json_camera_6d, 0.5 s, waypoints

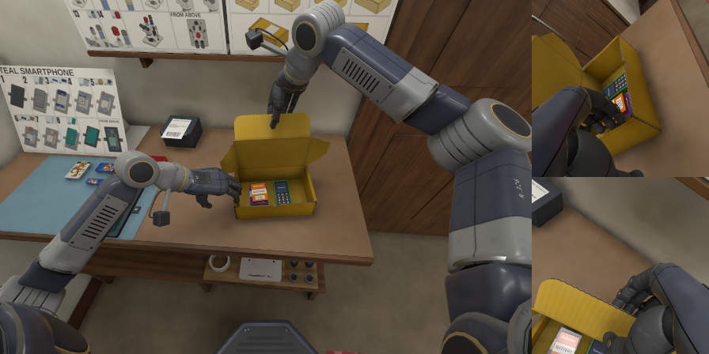R 18 -147 568, -23 81 54, -7 -57 82, 26, tips 15 26 124, 21 67 125, 4 67 125, -13 66 122, -28 69 109. L -121 68 605, 9 49 87, -96 26 -5, 60, tips 15 -9 124, 21 -84 125, 4 -85 125, -12 -85 122, -27 -87 110. Base. Head 0 50. Camera 586, 0 -64 -76
{"right": {"position": [0.018, -0.147, 0.568], "rotation": [-0.971, -0.145, -0.187, -0.072, -0.571, 0.818], "gripper": 0.026, "thumb": [0.015, 0.026, 0.124], "index": [0.021, 0.067, 0.125], "middle": [0.004, 0.067, 0.125], "ring": [-0.013, 0.066, 0.122], "little": [-0.028, 0.069, 0.109]}, "left": {"position": [-0.121, 0.068, 0.605], "rotation": [0.250, 0.832, -0.495, -0.964, 0.261, -0.049], "gripper": 0.060, "thumb": [0.015, -0.009, 0.124], "index": [0.021, -0.084, 0.125], "middle": [0.004, -0.085, 0.125], "ring": [-0.012, -0.085, 0.122], "little": [-0.027, -0.087, 0.110]}, "base": [0.000, 0.000, 0.000], "head": [-0.001, 0.871]}

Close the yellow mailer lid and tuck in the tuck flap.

{"right": {"position": [0.017, -0.148, 0.569], "rotation": [-0.972, -0.145, -0.187, -0.072, -0.569, 0.819], "gripper": 0.014, "thumb": [0.015, 0.031, 0.124], "index": [0.021, 0.059, 0.125], "middle": [0.004, 0.059, 0.125], "ring": [-0.013, 0.054, 0.122], "little": [-0.028, 0.058, 0.109]}, "left": {"position": [-0.125, 0.078, 0.617], "rotation": [0.245, 0.823, -0.513, -0.969, 0.229, -0.095], "gripper": 0.059, "thumb": [0.015, -0.010, 0.124], "index": [0.021, -0.084, 0.125], "middle": [0.006, -0.081, 0.128], "ring": [-0.012, -0.085, 0.122], "little": [-0.027, -0.087, 0.110]}, "base": [0.000, 0.000, 0.000], "head": [-0.002, 0.871]}
